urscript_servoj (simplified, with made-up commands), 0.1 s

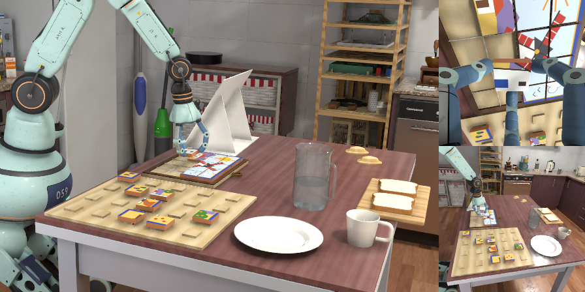R joints -18 12 120 -7 29 69, 396 133 71, 14 4 -99, 68 -73 6, 52, tips 0 -35 146, 30 18 146, -28 16 145. Torso joints 176. Base. Camera 852 -1445 527, -22 94 -26, 97 23 4
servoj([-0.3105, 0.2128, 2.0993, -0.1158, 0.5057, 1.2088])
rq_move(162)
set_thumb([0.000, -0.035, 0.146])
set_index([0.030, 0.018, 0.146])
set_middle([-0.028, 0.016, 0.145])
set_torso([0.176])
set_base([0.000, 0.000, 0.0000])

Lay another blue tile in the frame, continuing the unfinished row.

servoj([-0.3577, 0.2372, 2.1178, -0.1440, 0.4406, 1.1771])
rq_move(188)
set_thumb([0.000, -0.029, 0.145])
set_index([0.023, 0.013, 0.144])
set_middle([-0.024, 0.013, 0.144])
